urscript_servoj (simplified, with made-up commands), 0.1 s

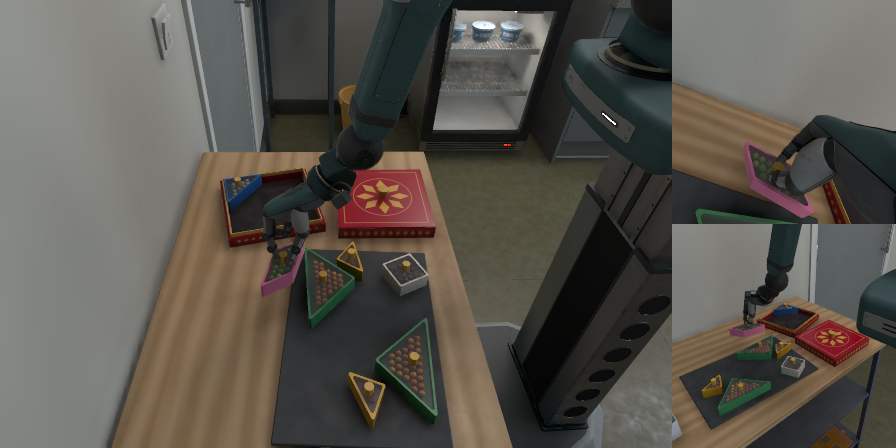R joints -6 64 100 -26 29, 645 94 955, 10 31 -95, 96 -29 1, 4, tips 15 33 124, 16 59 125, 6 44 65. Torso joints 880. Base. Camera 604 692 1564, -6 -74 -67, -100 7 2
servoj([-0.1100, 1.1227, 1.7449, -0.4477, 0.5118])
rq_move(246)
set_thumb([0.015, 0.033, 0.124])
set_index([0.016, 0.059, 0.125])
set_middle([0.006, 0.044, 0.065])
set_torso([0.880])
set_base([0.000, 0.000, 0.0000])

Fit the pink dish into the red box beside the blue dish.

servoj([-0.0573, 1.1772, 1.6254, -0.3861, 0.5088])
rq_move(255)
set_thumb([0.016, 0.038, 0.123])
set_index([0.017, 0.054, 0.124])
